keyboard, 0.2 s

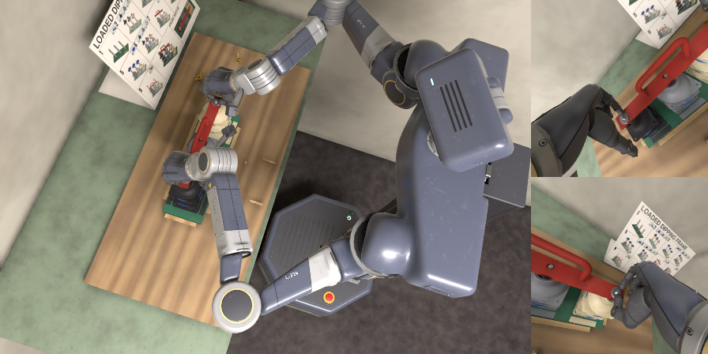R -22 1146 615, -1 100 0, -89 0 46, 5, tips 17 33 105, 18 62 108, 7 44 65, -10 43 57, -22 42 52. L -95 1130 382, 5 99 -13, 88 -10 -46, 48, tips 15 11 123, 17 -61 125, 6 -42 73, -10 -40 65, -22 -40 58. Base. Camera 1343, 9 94 32, 100 -10 0

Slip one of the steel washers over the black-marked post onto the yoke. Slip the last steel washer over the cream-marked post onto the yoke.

R> a1 f1 z2 thumb 1 -4 6 index -2 7 9 middle 0 0 1 L> a1 f1 z32 index 2 -8 -4 ring 0 0 2
